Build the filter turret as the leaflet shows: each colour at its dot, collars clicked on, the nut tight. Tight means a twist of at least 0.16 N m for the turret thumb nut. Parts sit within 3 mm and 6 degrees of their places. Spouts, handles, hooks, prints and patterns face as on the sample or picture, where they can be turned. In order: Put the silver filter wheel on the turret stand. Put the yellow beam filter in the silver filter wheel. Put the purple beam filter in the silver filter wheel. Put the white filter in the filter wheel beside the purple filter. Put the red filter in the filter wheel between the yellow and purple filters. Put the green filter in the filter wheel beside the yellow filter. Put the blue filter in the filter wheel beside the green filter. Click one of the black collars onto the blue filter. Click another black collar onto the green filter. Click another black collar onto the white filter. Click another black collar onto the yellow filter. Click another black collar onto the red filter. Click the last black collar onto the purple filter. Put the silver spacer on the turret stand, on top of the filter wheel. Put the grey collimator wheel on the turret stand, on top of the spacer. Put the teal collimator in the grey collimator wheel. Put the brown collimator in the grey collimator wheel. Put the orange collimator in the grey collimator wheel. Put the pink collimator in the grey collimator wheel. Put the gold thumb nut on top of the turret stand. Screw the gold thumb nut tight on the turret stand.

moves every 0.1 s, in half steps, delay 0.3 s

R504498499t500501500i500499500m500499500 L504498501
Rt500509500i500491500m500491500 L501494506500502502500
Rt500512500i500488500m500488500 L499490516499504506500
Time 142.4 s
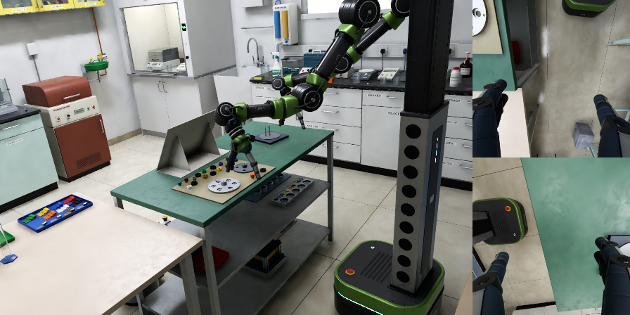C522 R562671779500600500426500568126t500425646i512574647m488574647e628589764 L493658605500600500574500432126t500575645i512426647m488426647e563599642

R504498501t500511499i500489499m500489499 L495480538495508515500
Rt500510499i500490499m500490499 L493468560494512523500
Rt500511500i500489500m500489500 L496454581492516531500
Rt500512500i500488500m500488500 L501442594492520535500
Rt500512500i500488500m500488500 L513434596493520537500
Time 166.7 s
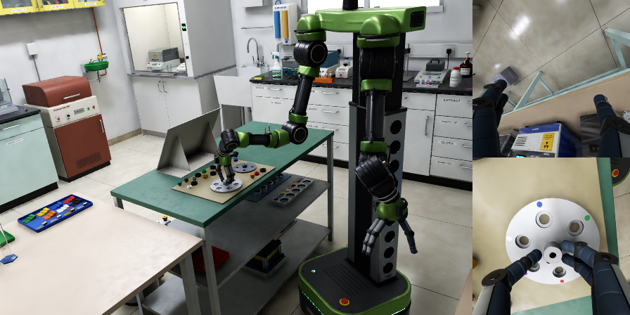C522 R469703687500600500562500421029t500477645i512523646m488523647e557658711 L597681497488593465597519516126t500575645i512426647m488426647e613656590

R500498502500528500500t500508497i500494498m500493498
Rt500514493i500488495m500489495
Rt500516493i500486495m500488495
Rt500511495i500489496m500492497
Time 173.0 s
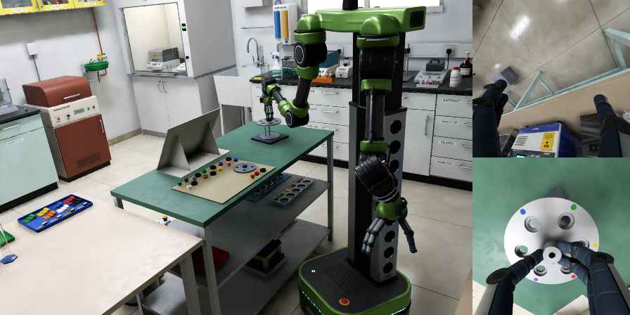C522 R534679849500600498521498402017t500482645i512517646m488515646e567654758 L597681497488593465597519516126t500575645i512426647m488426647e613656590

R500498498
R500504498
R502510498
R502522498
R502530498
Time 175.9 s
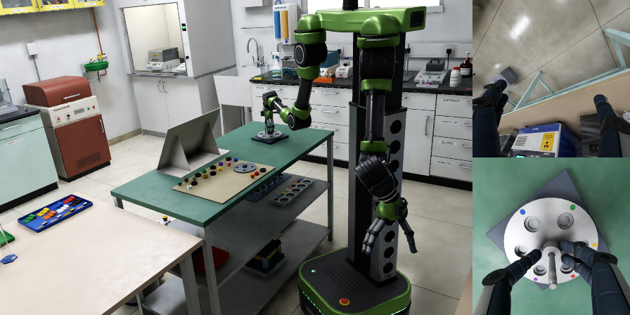C522 R534699848500600499521499402028t500476645i512522647m488522646e569656753 L597681497488593465597519516126t500575645i512426647m488426647e613656590

R497368491500514500500t500505499i500496499m500497500
R489364480500518500500t500502500i500498500m500498500
R468388450500518500500t500506498i500495499m500496499
R449424420t500499500i500501500m500501500
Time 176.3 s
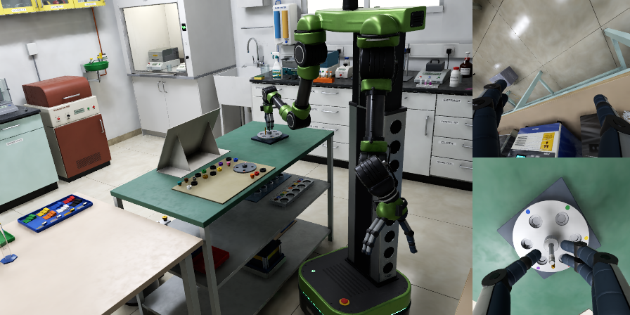C522 R534689848500600499519499402028t500477645i512522647m488522646e568655754 L597681497488593465597519516126t500575645i512426647m488426647e613656590

R433468396t500498501i500501501m500501501
R425502385500504500500i500502501m500501501
R422522382t500499501
R422532380500500500500
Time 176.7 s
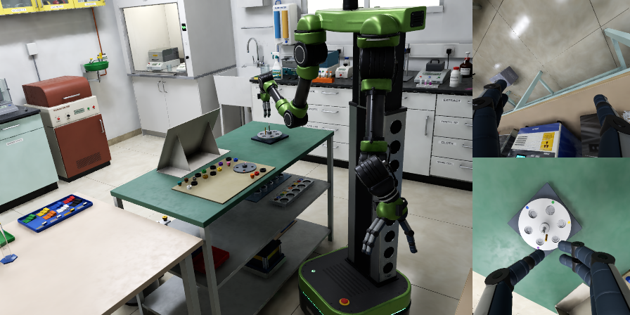C522 R530670842500600500510500401020t500481644i512519646m488519646e565654756 L597681497488593465597519516126t500575645i512426647m488426647e613656590

R424534381
R424534381498496502500
R424534381498494502500
R422534380498494502500
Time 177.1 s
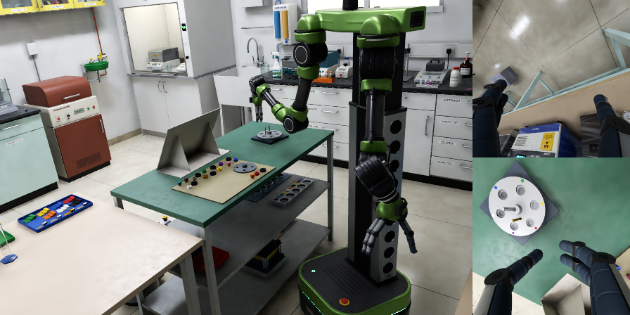C522 R517671822500600500509500400025t500479646i512520647m488520647e564658745 L597681497488593465597519516126t500575645i512426647m488426647e613656590

R422534380500494500500
R422536380500494500500
R422534382500492500500
R422534382500492502500
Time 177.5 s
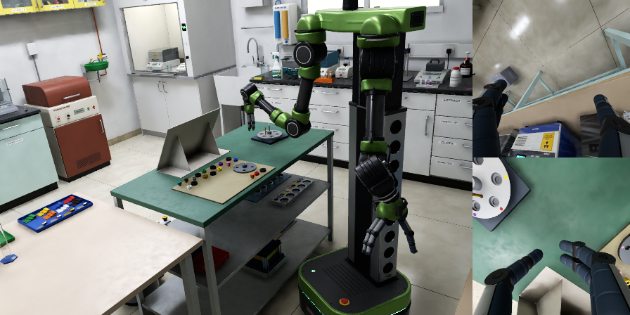C522 R504677802500600500511500401024t500479646i512520647m488520647e565660735 L597681497488593465597519516126t500575645i512426647m488426647e613656590

R422534380498492502500
R424534381498492502500
R422534380498492500500
R422534380500492500500
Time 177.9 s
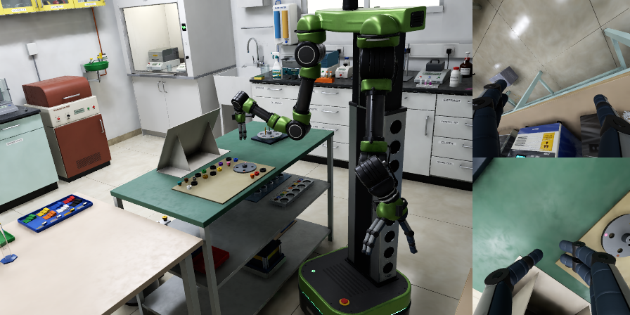C522 R490683782500600501515501401024t500479646i512520647m488520647e565660730 L597681497488593465597519516126t500575645i512426647m488426647e613656590

R422534382
R422534382500496502500
R423536385
R429538390
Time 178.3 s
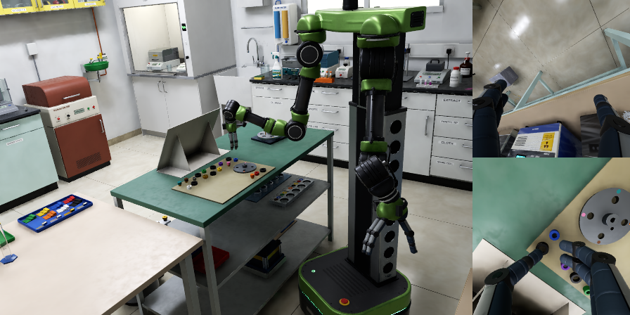C522 R477689762500600500520500402024t500479646i512520647m488520647e561660727 L597681497488593465597519516126t500575645i512426647m488426647e613656590

R444538415
R464536443
R483524470
hold
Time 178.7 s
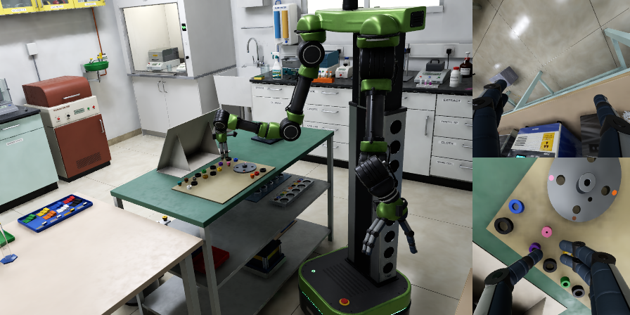C522 R464695743500600501521501402024t500479646i512520647m488520647e552658723 L597681497488593465597519516126t500575645i512426647m488426647e613656590

R500504498
hold
hold
hold
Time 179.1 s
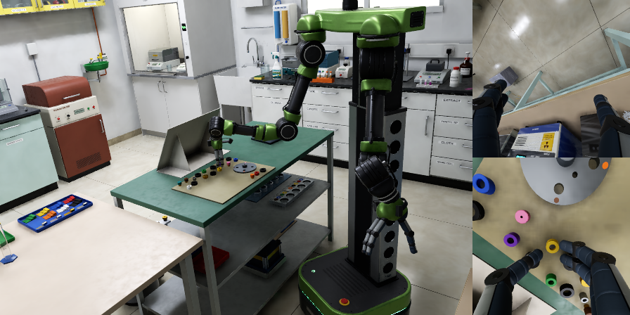C522 R459700735500600501521501402024t500479646i512520647m488520647e549656721 L597681497488593465597519516126t500575645i512426647m488426647e613656590

hold
hold
R501498504
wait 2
R500500502
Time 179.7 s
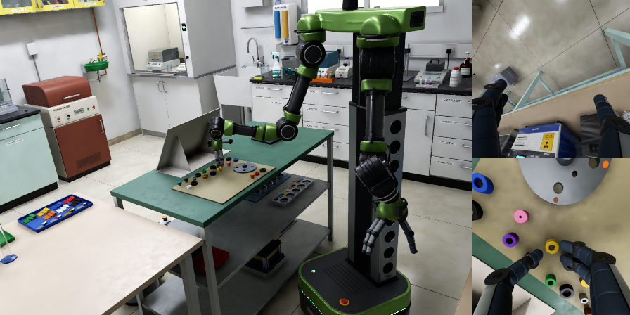C522 R459700735500600500521500402024t500479646i512520647m488520647e549656721 L597681497488593465597519516126t500575645i512426647m488426647e613656590

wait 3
R502512500500498500500
R500524500
R500534500
R500534500t500505500i500495500m500496500
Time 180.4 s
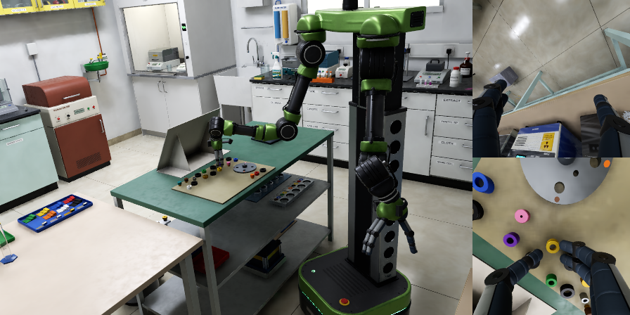C522 R459700735500600500521500402024t500479646i512520647m488520647e549656721 L597681497488593465597519516126t500575645i512426647m488426647e613656590

Ri500494500m500495500
Rt500505500i500494500m500495500
Rt500501500i500499500m500499500
Rt500505498i500497498m500498499
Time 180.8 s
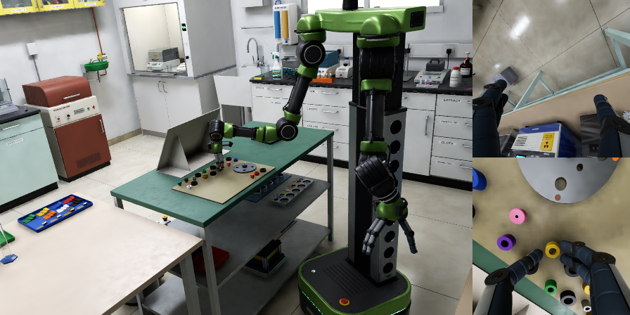C522 R459705735500600500522500402023t500480646i512520647m488519647e549657721 L597681497488593465597519516126t500575645i512426647m488426647e613656590

Rt500509496i500494497m500495498
Rt500510496i500492497m500493497
Rm500493497
Ri500492497m500492497
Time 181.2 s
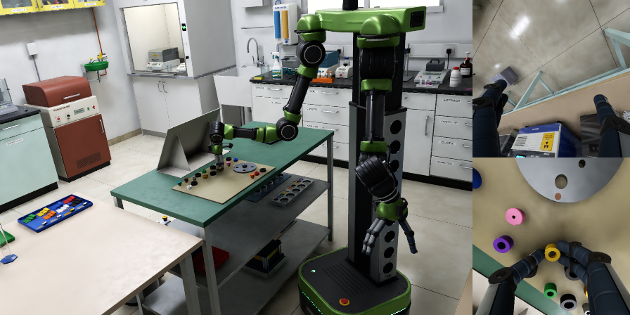C522 R459706735500600500522501402016t500483646i512516647m488516647e549657721 L597681497488593465597519516126t500575645i512426647m488426647e613656590

R504490503t500509497
R505474505
R518460524498502500500
R541452554498504498500
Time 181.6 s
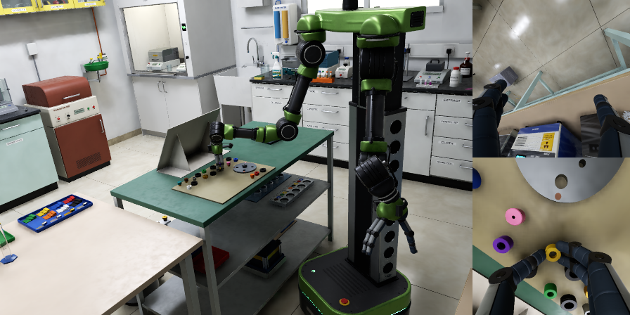C522 R459706735500600500522500402013t500485645i512515646m488516646e549657721 L597681497488593465597519516126t500575645i512426647m488426647e613656590

R562454582500508498500
R579464602500512498500
R586474611500514500500
R591480614500516500500
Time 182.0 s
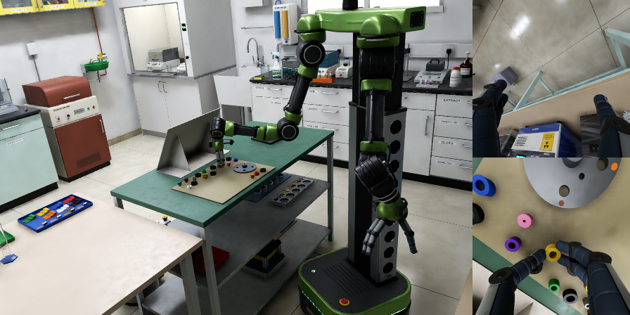C522 R461701738500600500521500402013t500485645i512515646m488516646e551657722 L597681497488593465597519516126t500575645i512426647m488426647e613656590

R591482614500518500500
R591484614500520498500
R589484614502520498500
R589484614502520498500
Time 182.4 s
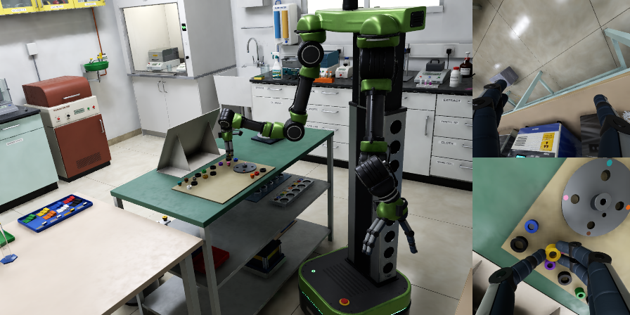C522 R475696756500600499514499401013t500485645i512515646m488516646e560660726 L597681497487593465597519516126t500575645i512426647m488426647e613656590

R589484616502522500500
R591484616500522500500
R591484616500522500500
R591484614500522498500
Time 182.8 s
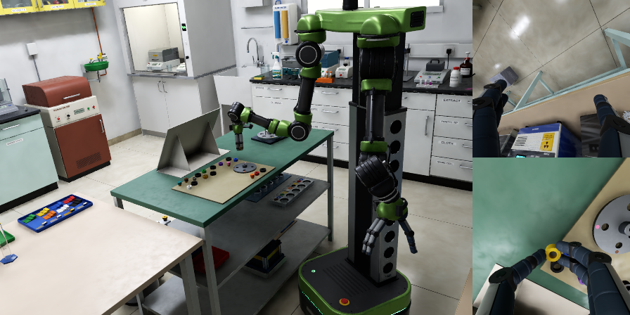C522 R488694772500600499504499400013t500485645i512515646m488516646e567661728 L597681497487593465597519516126t500575645i512426647m488426647e613656590

R589484614502522498500
R589482614502520498500
R591482614502520498500
R591484614500518500500
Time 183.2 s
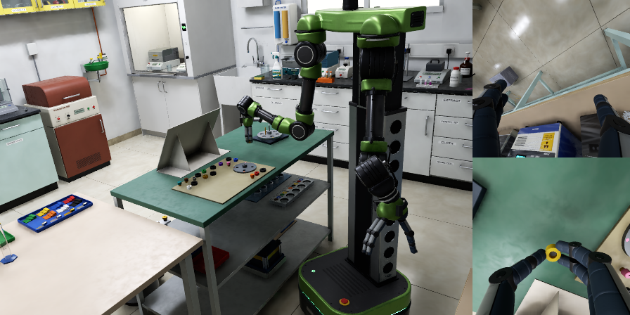C522 R504691794500600499490499401013t500485645i512515646m488516646e570661730 L597681497487593465597519516126t500575645i512426647m488426647e613656590

R591486616500518500500
R591490616500516498500
R586508609502514498500
R578538595
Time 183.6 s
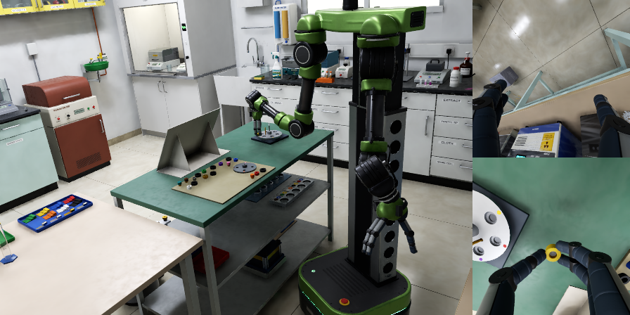C522 R519688813500600499478499402013t500485645i512515646m488516646e569660735 L597681497487593465597519516126t500575645i512426647m488426647e613656590

R560558572
R537562543
R516548521
R507530507
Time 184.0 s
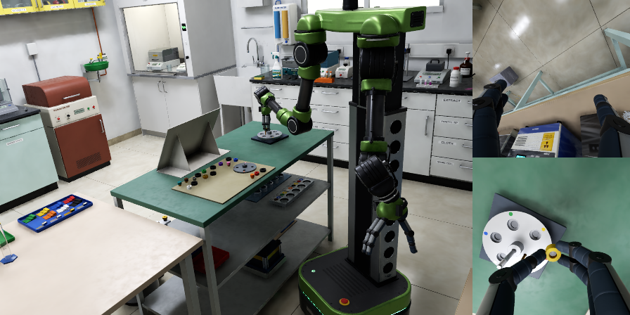C522 R533689831500600499471499404013t500485645i512515646m488516646e568659744 L597681497487593465597519516126t500575645i512426647m488426647e613656590

hold
hold
hold
hold
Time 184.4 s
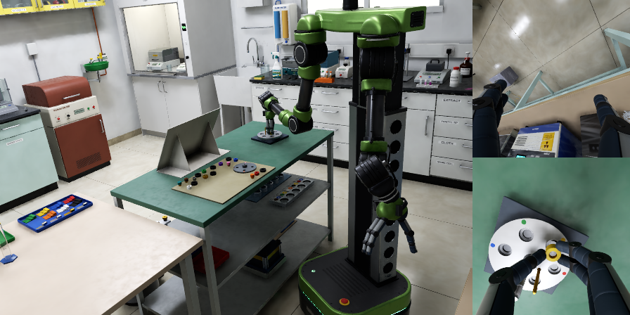C522 R537697837501600499470500405013t500485645i512515646m488516646e569659745 L597681497488593465597519516126t500575645i512426647m488426647e613656590

R502504500
R502510500
R502512500
R502512500t500507498i500494498m500494498
Rt500502499i500498499m500498499
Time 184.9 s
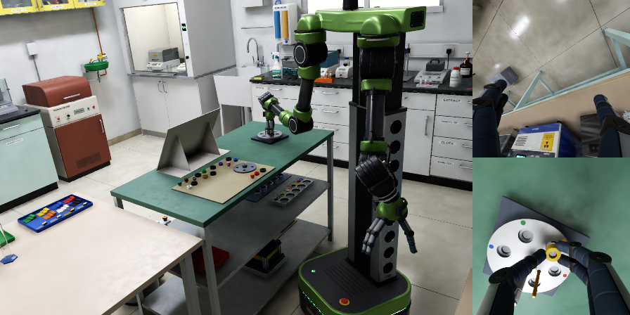C522 R537698837501600500470500405013t500485645i512515646m488516646e570659744 L597681497488593465597519516126t500575645i512426647m488426647e613656590

Rt500499500i500501500m500501500
R502500500t500498500i500502500m500502500
Rt500497500i500503500m500503500
hold
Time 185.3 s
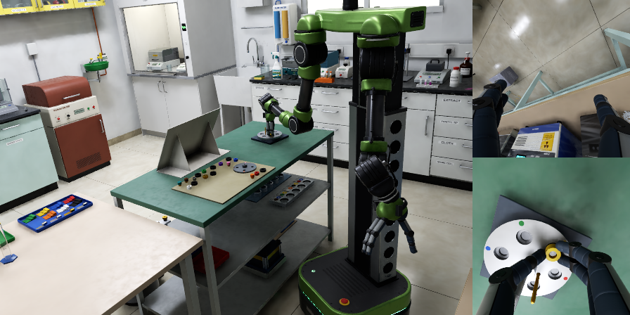C522 R537700837501600500470500405014t500484645i512515646m488516646e570659744 L597681497488593465597519516126t500575645i512426647m488426647e613656590

hold
Rt500498500i500501500
Ri500501500
R502490500i500501500m500501500
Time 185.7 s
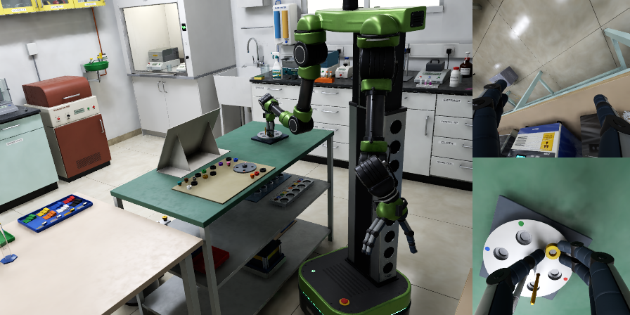C522 R537701837501600500470500405020t500481645i512518646m488519646e570659744 L597681497488593465597519516126t500575645i512426647m488426647e613656590

R502474500
R497446493500502500500
R487414483500506500500
R466406463500508500500
R442422437498504500500
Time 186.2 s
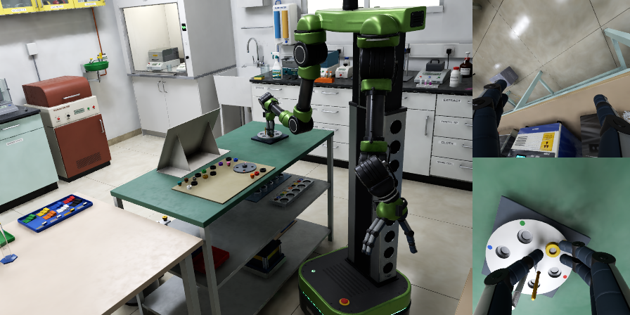C522 R537698837501600500470500405023t500479645i512520646m488520646e570659744 L597681497488593465597519516126t500575645i512426647m488426647e613656590

R420454414498500502500
R410486402498496502500
R405506397500494502500
R405516395500492500500
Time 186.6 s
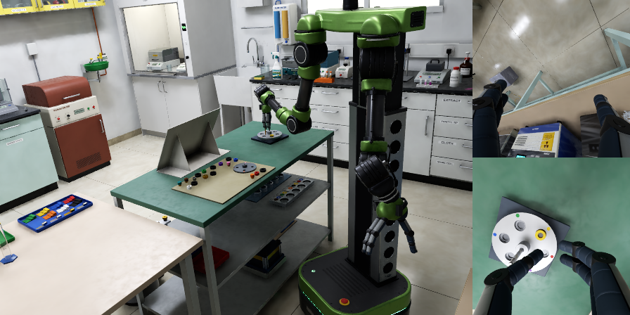C522 R531685830501600500467500406023t500479645i512520646m488520646e567658745 L597681497488593465597519516126t500575645i512426647m488426647e613656590

R405518395498490500500
R405518395498490500500
R403520397498490502500
R403522395500490502500
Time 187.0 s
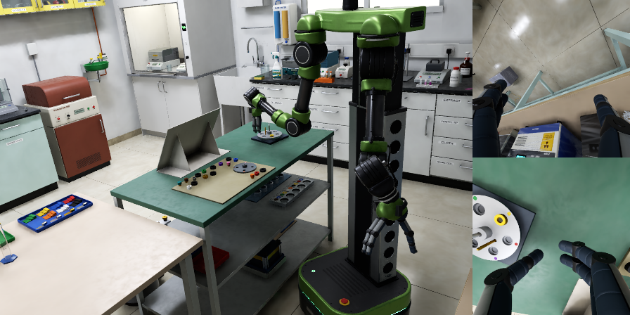C522 R515685813501600500471501404023t500479645i512520646m488520646e566659739 L597681497488593465597519516126t500575645i512426647m488426647e613656590

R403520395500490502500
R405520395500488502500
R405518397498490502500
R403518397498490502500
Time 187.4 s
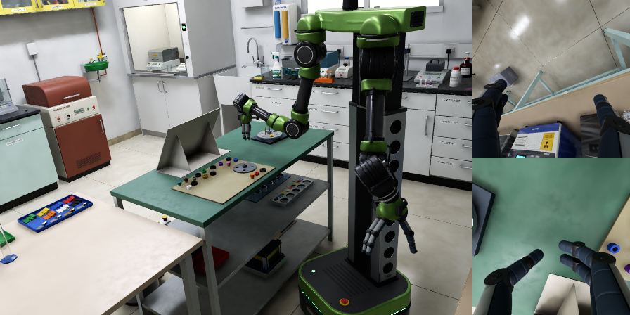C522 R500688797501600500476500403023t500479645i512520646m488520646e563660734 L597681497488593465597519516126t500575645i512426647m488426647e613656590

R403518397498492502500
R403520395498492502500
R405520397500494502500
R406522400500494502500
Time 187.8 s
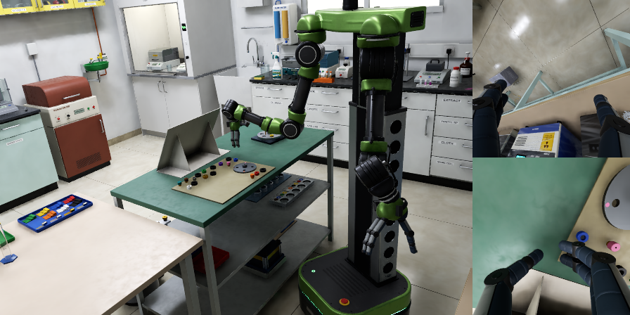C522 R484691780500600500481500402023t500479645i512520646m488520646e558659732 L597681497488593465597519516126t500575645i512426647m488426647e613656590

R420526414
R442530437
R468526462
R487516483
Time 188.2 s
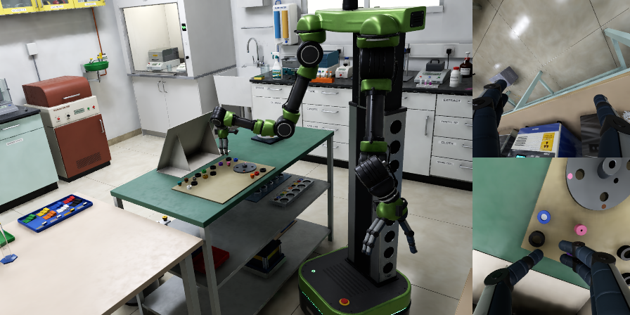C522 R468695763500600500485500401023t500479645i512520646m488520646e548656729 L597681497488593465597519516126t500575645i512426647m488426647e613656590

R497506495
hold
hold
hold
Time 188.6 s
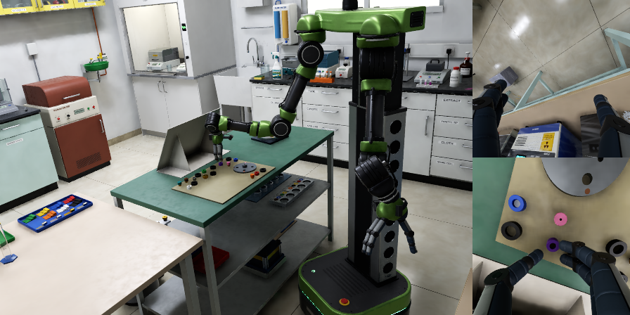C522 R460700754500600500486500401023t500479645i512520646m488520646e543654727 L597681497488593465597519516126t500575645i512426647m488426647e613656590

R502514500
R502528500500498500500
R504538501
R504536501t500503500i500496500m500497500
R502524500t500504500m500496500
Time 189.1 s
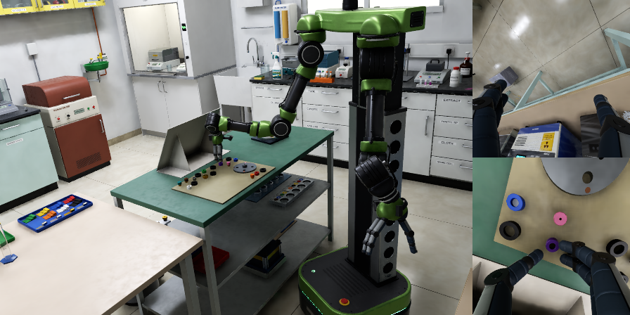C522 R460701754500600500486500401023t500479645i512520646m488520646e543654727 L597681497488593465597519516126t500575645i512426647m488426647e613656590

R502510500i500496500
R502502500500500500500t500504500i500496500m500496500
Rt500501500i500499500m500499500
Rt500505498i500497499m500497499
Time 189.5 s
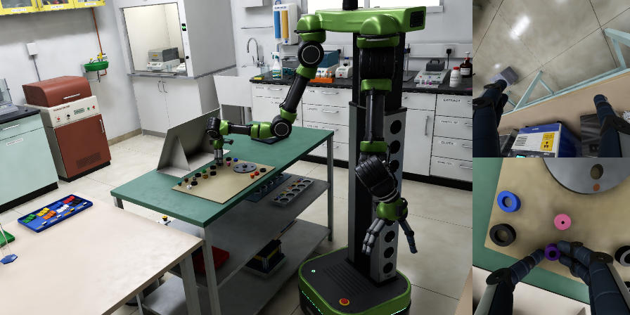C522 R460706754500600500487500401018t500482645i512517646m488518646e544654727 L597681497488593465597519516126t500575645i512426647m488426647e613656590

Rt500509496i500494497m500494497
Rt500510496i500493497m500493497
Ri500492498m500492498
R501492504m500492498
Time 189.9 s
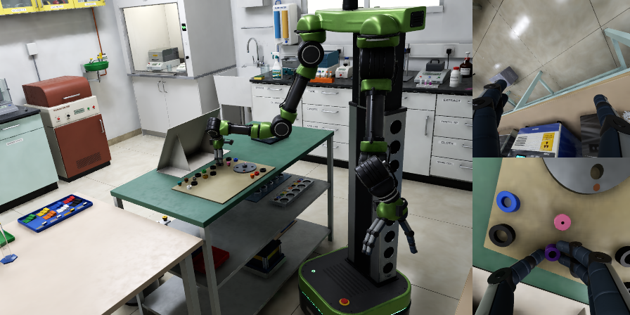C522 R460706754500600500487500401016t500483645i512516646m488517646e544654727 L597681497488593465597519516126t500575645i512426647m488426647e613656590

R505478507
R517470528500502500500i500493497
R538470558500504500500
R557476588500506500500
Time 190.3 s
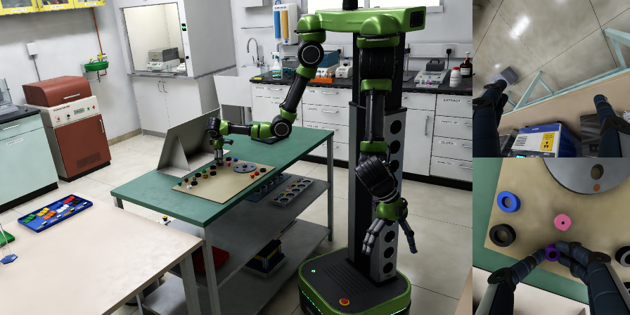C522 R460706754500600500487500401015t500484644i512515647m488517646e544654727 L597681497488593465597519516126t500575645i512426647m488426647e613656590

R568482606500506500500
R575488615500508500500
R574490617500508500500
R577492615502508500500
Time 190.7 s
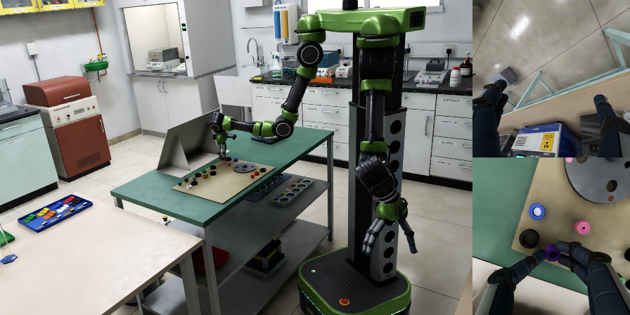C522 R466701764500600500485500401015t500484644i512515646m488516646e547655729 L597681497488593465597519516126t500575645i512426647m488426647e613656590

R575492615502508498500
R577492615502510498500
R576490617500510500500
R576490617500508500500
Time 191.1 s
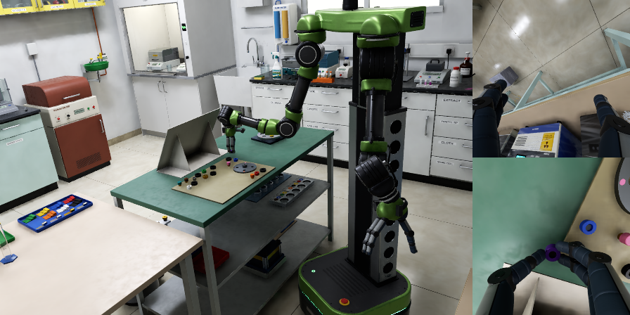C522 R478700783500600499481499402015t500484644i512515646m488516646e553657733 L597681497488593465597519516126t500575645i512426647m488426647e613656590

R576492617500508500500
R575492615502508500500
R575492615502508500500
R577492615
